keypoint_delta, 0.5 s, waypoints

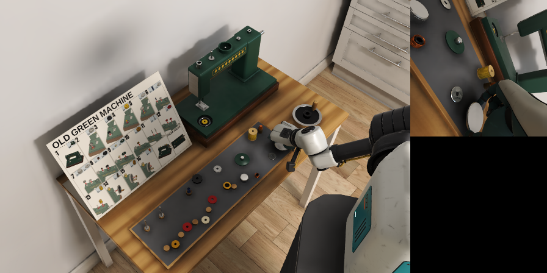R 276 1195 878, 22 91 36, -83 -2 56, 31, tips 15 15 124, 16 79 125, 6 44 69, -10 40 61, -21 40 56. Base. Camera 1222, 0 80 61, 100 0 0

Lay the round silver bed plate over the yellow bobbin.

R494457501487500510511500493t501507499i500493499m500500496r499501497l500501498 B500500500
